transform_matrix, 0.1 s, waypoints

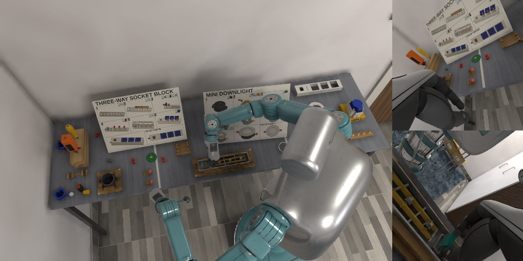R 457 33 54, 14 20 -97, -78 63 2, 13, tips 15 26 124, 15 64 126, 7 45 63. L 478 349 154, 0 0 -100, -99 17 0, 0, tips 15 -36 124, 16 -58 126, 7 -43 74. Base. Camera 56 536 1498, 34 -36 -87, -77 -63 -4
right matrix: -0.617 -0.775 0.137 0.457 -0.749 0.631 0.202 0.033 -0.243 0.022 -0.970 0.054; gripper: 0.013; thumb: 0.015 0.026 0.124; index: 0.015 0.064 0.126; middle: 0.007 0.045 0.063
left matrix: -0.170 -0.985 -0.001 0.478 -0.985 0.170 0.001 0.349 -0.001 0.001 -1.000 0.154; gripper: 0.000; thumb: 0.015 -0.036 0.124; index: 0.016 -0.058 0.126; middle: 0.007 -0.043 0.074
base: 0.000 0.000 0.000

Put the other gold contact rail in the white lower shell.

right matrix: -0.616 -0.775 0.137 0.457 -0.749 0.631 0.202 0.033 -0.243 0.023 -0.970 0.051; gripper: 0.000; thumb: 0.017 0.040 0.121; index: 0.017 0.051 0.122
left matrix: -0.175 -0.985 0.003 0.478 -0.985 0.175 -0.003 0.349 0.002 -0.003 -1.000 0.153
